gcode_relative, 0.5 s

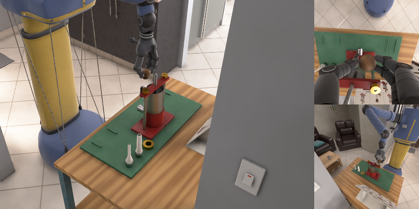R 770 -160 1130, 1 0 -100, -1 100 0, 37, tips 0 -30 176, 15 30 177, -15 30 177. Base. Camera 1561 -1261 2030, -42 65 -63, 82 58 5

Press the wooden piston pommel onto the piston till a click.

G91 G1 X40.7 Y-20.0 Z112.8 A-0.3 B0.2 C26.8 S22.5
